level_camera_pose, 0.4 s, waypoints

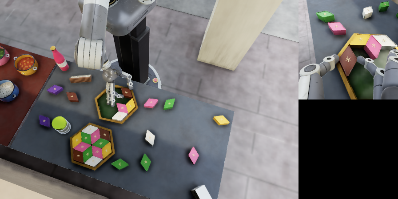R -119 1184 571, 53 69 -49, -68 1 -73, 51, tips 0 -38 176, 30 116 165, 0 36 178, -30 116 165. Camera 2034, 1 92 40, 100 -2 0
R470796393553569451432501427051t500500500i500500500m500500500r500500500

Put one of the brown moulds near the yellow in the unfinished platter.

R470796393553569451432501427056t500497500m500503500
